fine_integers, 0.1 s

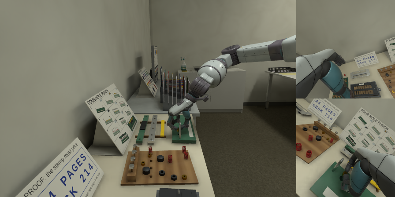R 651 -365 50, 1 0 -100, 100 -2 1, 2, tips 24 41 134, 27 72 136, 9 56 79. L 725 149 589, 0 0 -100, -99 -12 0, 119, tips 22 14 152, 30 -130 154, 6 -130 154. Camera 868 541 479, -7 -96 -26, -100 8 -4
65141,-36462,5025,22454,21941,91,219,2439,4102,13389,2685,7169,13592,853,5552,7904,72540,14879,58921,-23472,20863,26,11900,2151,1358,15193,2991,-12961,15359,581,-13015,15447

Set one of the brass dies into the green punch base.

65117,-36445,4189,22431,21915,134,0,2537,5096,12894,2841,6278,13102,851,5555,7894,72453,14890,58961,-23471,20864,26,11900,2151,1358,15193,2991,-12961,15359,581,-13015,15447
